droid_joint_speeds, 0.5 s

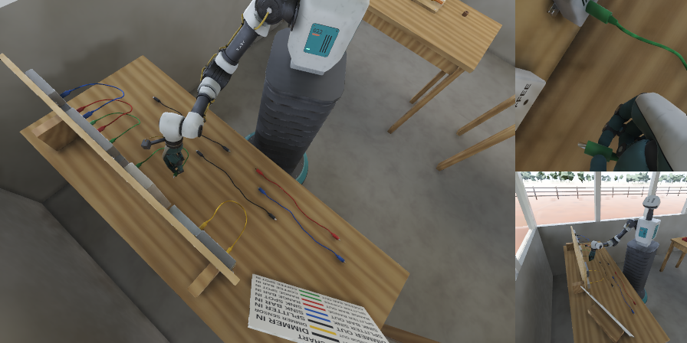R joints 13 31 92 30 -87 124, 504 -406 85, 56 50 -66, -22 -68 -70, 3, tips 18 34 106, 19 58 108, 7 45 64, -10 43 56, -22 42 51. Torso joints 427. Base. Camera 811 -128 1009, -39 2 -92, -20 97 11

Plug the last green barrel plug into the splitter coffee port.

[0.14, -0.10, -0.17, -0.20, 0.01, 0.26, 1.00, 0.000, 0.000, 0.000, 0.000, 0.000, 0.000, 0.000, 0.000, 0.000, 0.000, 0.000, 0.000, 0.000, 0.000, 0.000, 0.000, 0.000, 0.000, 0.000]
